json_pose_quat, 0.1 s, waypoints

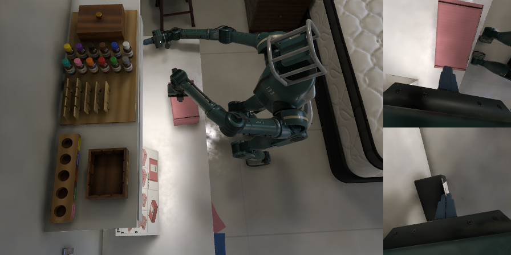R 760 -392 76, 96 29 0, 0 0 100, 0. L 542 43 203, -1 -1 -100, -100 -1 1, 0. Base. Camera 524 692 1514, -2 -35 -93, -100 4 1
{"right": {"position": [0.760, -0.392, 0.076], "rotation": [0.419, 0.421, 0.569, 0.569], "gripper": 0.000}, "left": {"position": [0.542, 0.043, 0.203], "rotation": [0.007, 0.709, -0.705, 0.000], "gripper": 0.000}, "base": [0.000, 0.000, 0.000]}

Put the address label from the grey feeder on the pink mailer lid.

{"right": {"position": [0.755, -0.394, 0.121], "rotation": [0.417, 0.422, 0.572, 0.567]}, "left": {"position": [0.541, 0.043, 0.202], "rotation": [0.005, 0.710, -0.704, 0.000]}}
